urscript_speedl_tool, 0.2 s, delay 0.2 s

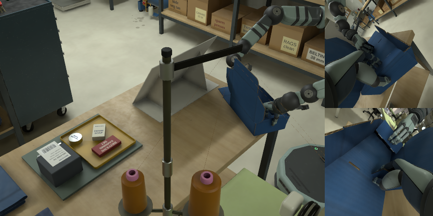R 357 974 1295, 4 100 -2, 18 -3 -98, 0, tips 12 35 102, 18 44 104, 3 45 103, -11 46 102. L 439 932 1116, -3 100 4, 33 5 -94, 41, tips 14 -12 105, 18 -65 105, 4 -67 105, -10 -63 102. Base. Camera 1808, -1 61 79, 100 1 0

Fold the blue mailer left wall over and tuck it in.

speedl(in_tool([-0.001, 0.002, 0.001, 0.00, 0.00, 0.00]), a=5) # right
rq_move(255) # right
set_thumb([0.000, 0.000, 0.000]) # right
set_index([0.000, 0.000, 0.000]) # right
set_middle([0.000, 0.000, 0.000]) # right
set_ring([0.000, 0.000, 0.000]) # right
speedl(in_tool([-0.003, 0.001, 0.002, 0.00, 0.00, 0.00]), a=5) # left
rq_move(172) # left
set_thumb([0.000, 0.000, 0.000]) # left
set_index([0.000, 0.000, 0.000]) # left
set_middle([0.000, 0.000, 0.000]) # left
set_ring([0.000, 0.000, 0.000]) # left
set_base([0.000, 0.000, 0.00])
